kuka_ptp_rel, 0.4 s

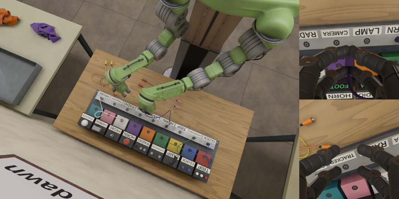R joints 25 -24 70 67 60 -148 -35, 419 -356 165, 0 0 -100, 34 94 0, 23, tips 18 -20 147, 18 20 147, -18 20 146, -18 -20 147. L joints -43 20 42 50 54 -142 3, 476 -157 201, 4 0 -100, 9 100 0, 0, tips 18 4 145, 18 -5 145, -18 -9 147, -18 9 147. Torso joints 792. Base. Camera 654 -60 1237, -23 -10 -97, -40 92 0

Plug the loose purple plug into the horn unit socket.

R: PTP_REL {A1 -0.02, A2 -0.14, A3 0.09, A4 0.09, A5 0.02, A6 -0.04, A7 0.05}
L: PTP_REL {A1 0.18, A2 10.36, A3 -17.51, A4 1.18, A5 -21.60, A6 27.07, A7 -24.97}
